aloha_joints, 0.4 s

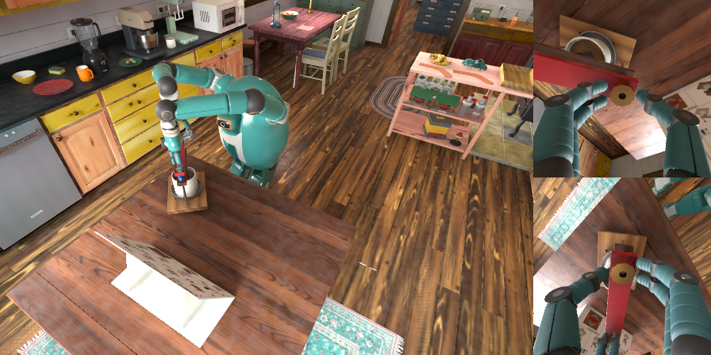R joints 120 27 -74 67 112 -99 -89, 448 57 1169, 0 1 -100, -93 37 0, 38, tips 0 -28 145, 12 27 147, -12 27 147. L joints 129 52 -115 64 -49 89 99, 546 217 1169, 1 0 -100, 33 94 0, 38, tips 0 28 145, 12 -27 146, -12 -28 146. Torso joints 487. Base. Camera 918 1054 1898, -53 -52 -67, -72 70 3
[2.251, 0.901, -2.009, 1.109, -0.854, 1.549, 1.720, 0.30, 0.000, 0.028, 0.145, 0.012, -0.027, 0.146, -0.012, -0.028, 0.146, 2.091, 0.464, -1.299, 1.177, 1.960, -1.731, -1.556, 0.30, 0.000, -0.028, 0.145, 0.012, 0.027, 0.147, -0.012, 0.027, 0.147, 0.487, 0.000, 0.000, 0.000]

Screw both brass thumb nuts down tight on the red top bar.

[2.305, 0.871, -2.138, 1.105, -0.755, 1.508, 2.327, 0.30, 0.000, 0.029, 0.146, 0.012, -0.027, 0.146, -0.012, -0.028, 0.146, 2.051, 0.446, -1.226, 1.169, 1.898, -1.775, -2.192, 0.30, 0.000, -0.028, 0.145, 0.012, 0.027, 0.147, -0.012, 0.027, 0.147, 0.487, 0.000, 0.000, 0.000]
